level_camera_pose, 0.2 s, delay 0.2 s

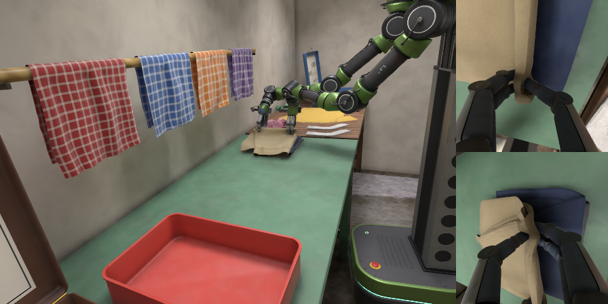R 147 440 1586, -25 94 -25, 42 33 84, 2, tips 0 -12 143, 12 8 145, -12 7 145. L 316 442 1514, -11 99 -13, 44 17 88, 1, tips 0 -7 140, 12 -25 146, -12 -25 146. Base. Camera 521, -3 33 94, 100 10 0
R537610647475594475542533584002t500500500i500500500m500500500 L579611628489599487544517588001t500500500i500500500m500500500 B500500500

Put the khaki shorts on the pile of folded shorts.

R540614653469591472541539582000t500525486i500479489m500479489 L582615635485597481544524587000t500482486i500522492m500521493
